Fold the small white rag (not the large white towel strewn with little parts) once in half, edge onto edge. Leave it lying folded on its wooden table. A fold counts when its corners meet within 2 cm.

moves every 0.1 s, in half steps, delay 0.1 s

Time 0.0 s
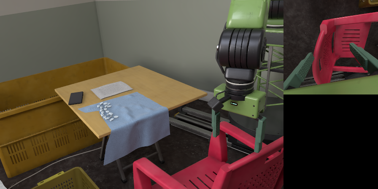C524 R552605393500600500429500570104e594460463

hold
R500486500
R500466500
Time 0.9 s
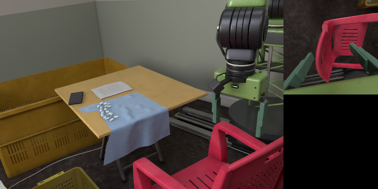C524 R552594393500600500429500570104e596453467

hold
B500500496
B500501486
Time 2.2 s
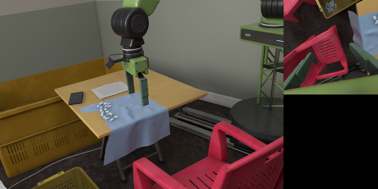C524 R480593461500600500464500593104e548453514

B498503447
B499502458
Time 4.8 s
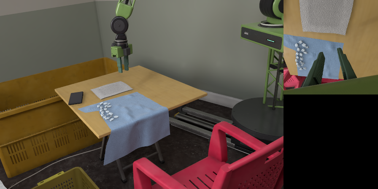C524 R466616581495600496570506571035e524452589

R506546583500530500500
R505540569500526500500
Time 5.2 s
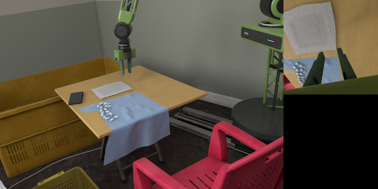C524 R467625598495600496584507554035e521458600

R502512516500508500500
hold
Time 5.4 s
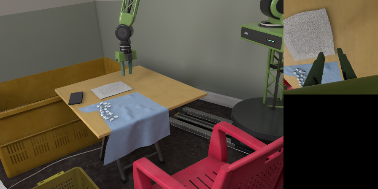C524 R467627600494600496586507551035e520459601

R500498500
hold
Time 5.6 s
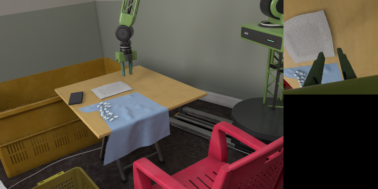C524 R467628601494600497586507550035e520460601

R499504502
R490528509
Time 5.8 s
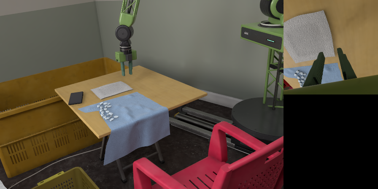C524 R467628601494600497586507550035e520460601

R480554519
R481568523
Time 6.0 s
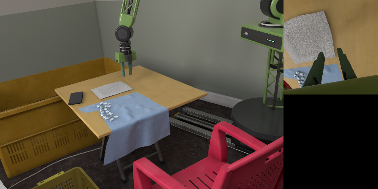C524 R466632602494600497586507550035e517465603

R491564521
R495550512
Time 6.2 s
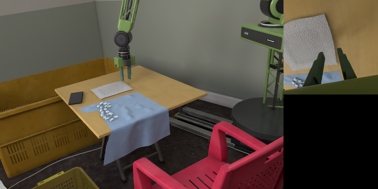C524 R464639605494600497586507550035e514472605

R499534504
R500522500
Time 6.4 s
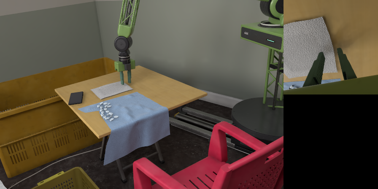C524 R464644606494600497586507550035e512475606

R500518500500500500491
R500514500
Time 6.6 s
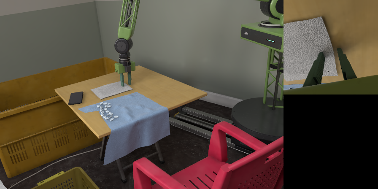C524 R464646606494600497586507550034e512476606

R500514500500500500483
R502514500
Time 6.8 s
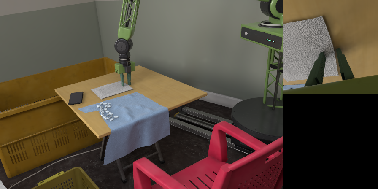C524 R463646606493600496586507550023e512477606

R502514500500500498490
R502516500
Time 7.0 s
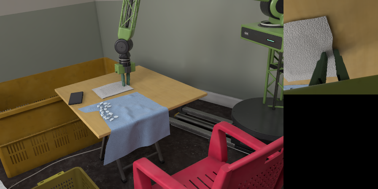C524 R463647606493600496586508550018e512477606

R502516501501500498492
R502516501502500500492
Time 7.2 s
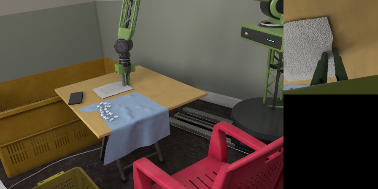C524 R463647606493600496586508550015e511477606

R502518500502500500492
hold
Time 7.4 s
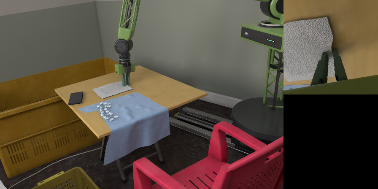C524 R463647606493600496586508550014e511477606

R502514500
R500500500502500493500
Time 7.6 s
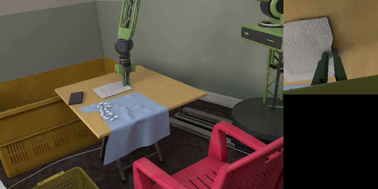C524 R463647606493600496586508550014e512477606

R497484497504500491500
R487464491507500488495
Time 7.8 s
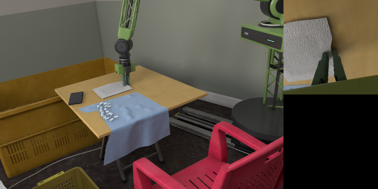C524 R463646606496600497587505550008e512476605

R476450485509500485500
R469452483510500483500
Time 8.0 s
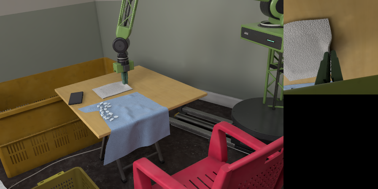C524 R461641605500600500587500550003e513474602

R469462483509500485500
R481478488506500490500
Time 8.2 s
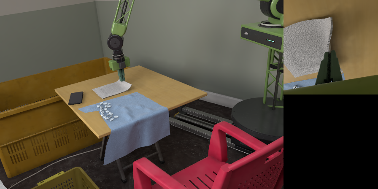C524 R458636603507600504586492550003e513474599

hold
R500500500500500500500
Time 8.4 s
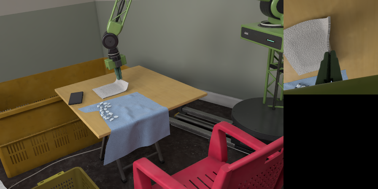C524 R456634602509599505586489550003e513474598

hold
hold
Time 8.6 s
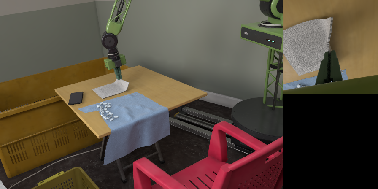C524 R456634602509599505586489550003e513474598

hold
hold
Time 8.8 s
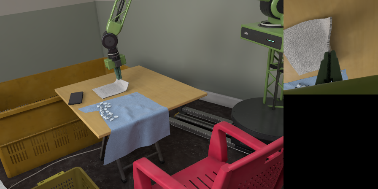C524 R456634602509599505586490550003e513474598

hold
R478490487506500490500
R454482474510500483500
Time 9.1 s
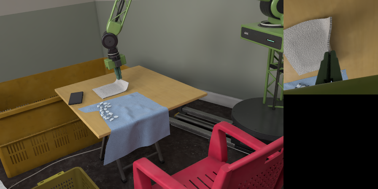C524 R456634602510599506586488550003e512475596

R442488465511500479500
R437494464513500478500
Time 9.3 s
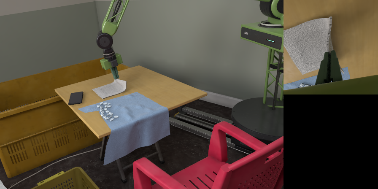C524 R451632599516598509585482549003e511477594

R435510461515500478500
R435520461513500478500
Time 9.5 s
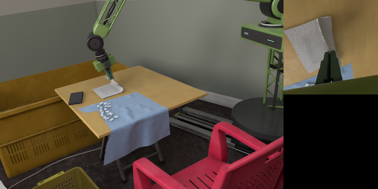C524 R443631594526595515583470548003e506491587

R440532468511500479500
R450536471512500481500
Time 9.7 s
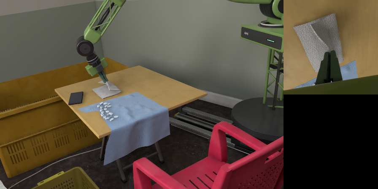C524 R435634590534592519580461546003e502506583

R459538475512498483500
R466536480511498485500
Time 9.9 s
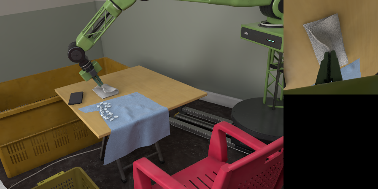C524 R430638587541588523577453544003e500521580

R476530487506500490500
R487522491501500496514
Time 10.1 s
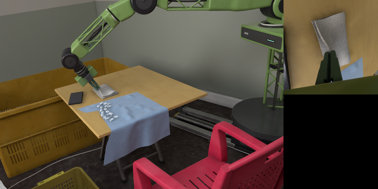C524 R427641585545585526574448543003e498532578

R493504496500500500500
R495494497
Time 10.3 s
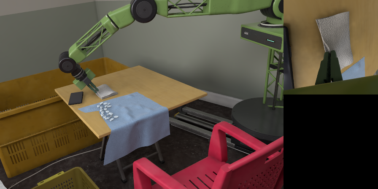C524 R426643584546585526573447543008e498535578

R498490499
hold
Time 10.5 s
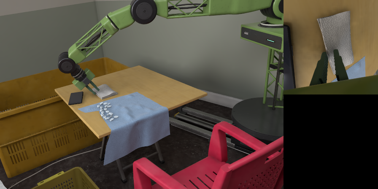C524 R425641584546585527573447542017e498534578

hold
hold
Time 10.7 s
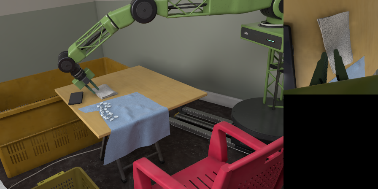C524 R425641584546585526573447543017e498534578

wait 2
R491488496500500500506
R483474490500500502522
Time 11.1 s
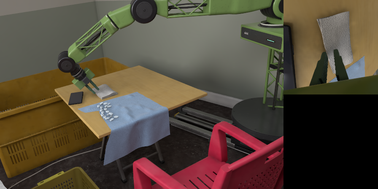C524 R425641584546585526573447542017e498534578

R479456481496500507500
R477438473491500515539
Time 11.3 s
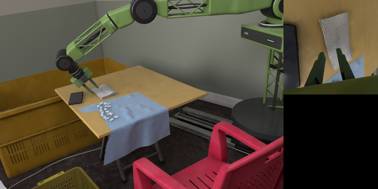C524 R422636581544586525575449543039e499532577

R485436475490500517500
R500446477491500515500
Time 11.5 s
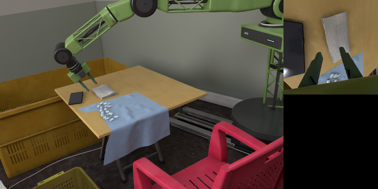C524 R420629578538590522578456545060e500522576

R505452480491500515500
R507448480491500515534
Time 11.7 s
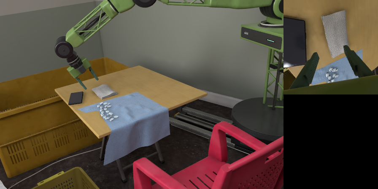C524 R421623576533592519580462546070e502511576

R514442480490500517500
R523436478488500519500
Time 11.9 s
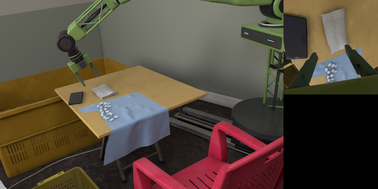C524 R422617574527595516582469548090e505499576

R528436479488500519500
R527452485490500517500
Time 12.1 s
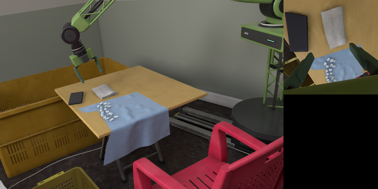C524 R426610571519597512584477549104e509485576

R522470490491500513500
R511486495
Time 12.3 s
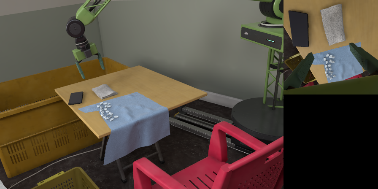C524 R428606570514599508585484550104e513477577

hold
R500502500500500500500
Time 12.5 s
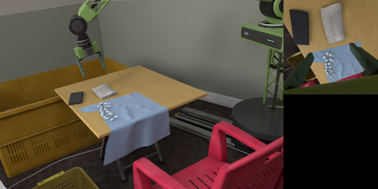C524 R428606570514599508585484550104e513476577

hold
hold
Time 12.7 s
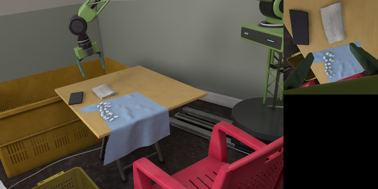C524 R429606570513599508585485550104e513475577

hold
hold
